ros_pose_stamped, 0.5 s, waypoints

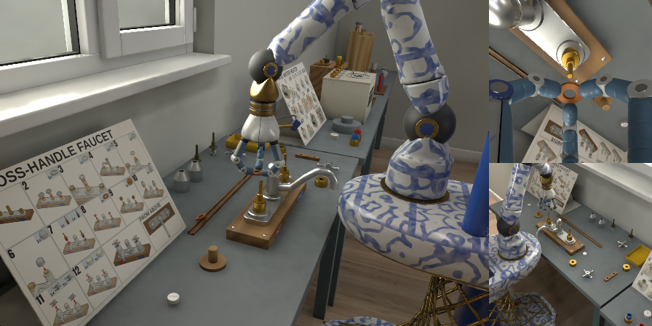R 415 157 158, 1 0 -100, -25 97 0, 23, tips 0 -20 132, 17 9 132, -17 9 132. Base. Camera 127 1008 556, 33 -86 -38, -93 -37 5
pose: {position: {x: 0.4151, y: 0.1567, z: 0.1581}, orientation: {x: -0.125, y: 0.992, z: -0.001, w: 0.005}}
gripper: {position: 0.0232}
thumb: {thumb_x: 0.0000, thumb_y: -0.0201, thumb_z: 0.1322}
index: {index_x: 0.0167, index_y: 0.0094, index_z: 0.1318}
middle: {middle_x: -0.0171, middle_y: 0.0092, middle_z: 0.1321}
base: {forward: 0.0000, left: 0.0000, turn_left: 0.000}

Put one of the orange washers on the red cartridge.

pose: {position: {x: 0.4076, y: 0.1495, z: 0.1369}, orientation: {x: -0.125, y: 0.992, z: -0.001, w: 0.005}}
gripper: {position: 0.0084}
thumb: {thumb_x: 0.0000, thumb_y: -0.0151, thumb_z: 0.1293}
index: {index_x: 0.0106, index_y: 0.0045, index_z: 0.1270}
middle: {middle_x: -0.0092, middle_y: 0.0061, middle_z: 0.1273}
base: {forward: 0.0001, left: 0.0001, turn_left: 0.000}
